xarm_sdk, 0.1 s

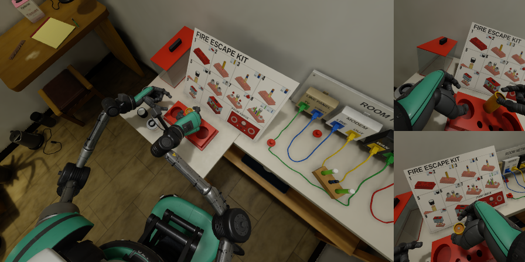R 624 111 129, 54 50 -67, 67 -74 -1, 22, tips 15 21 124, 15 72 125, 6 43 73, -10 41 64, -21 39 56. L 633 227 99, 19 -77 -62, -97 -23 -1, 28, tips 15 -17 124, 15 -77 126, 6 -44 74, -10 -40 66, -21 -39 59. Base. Camera 401 -132 754, 24 26 -94, 44 -89 -13
right.set_servo_cartesian([623.7, 111.0, 128.7, -179.3, -47.8, 41.9])
right.set_gripper_position(194)
right.move_thumb(14.8, 21.0, 124.0)
right.move_index(15.1, 72.5, 125.0)
right.move_middle(6.1, 43.3, 72.7)
right.move_ring(-9.9, 40.7, 63.8)
right.move_little(-21.4, 39.4, 56.2)
left.set_servo_cartesian([632.7, 227.1, 98.8, -179.1, -52.0, -77.5])
left.set_gripper_position(246)
left.move_thumb(14.8, -17.3, 124.4)
left.move_index(14.8, -76.5, 125.6)
left.move_middle(6.3, -43.5, 73.8)
left.move_ring(-9.6, -39.9, 65.5)
left.move_little(-21.5, -39.4, 59.4)
base.move(0.0, 0.0, 0.0)

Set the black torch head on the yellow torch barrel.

right.set_gripper_position(198)
right.move_thumb(15.0, 20.7, 124.1)
right.move_index(15.0, 72.0, 124.9)
right.move_middle(6.1, 43.0, 73.6)
right.move_ring(-9.9, 40.5, 65.2)
right.move_little(-21.4, 39.3, 57.5)
left.set_gripper_position(242)
left.move_thumb(14.9, -16.6, 124.4)
left.move_index(14.7, -76.6, 125.6)
left.move_middle(6.3, -43.7, 73.7)
left.move_ring(-9.6, -39.9, 65.0)
left.move_little(-21.3, -39.4, 59.5)
base.move(0.0, -0.1, 0.0)
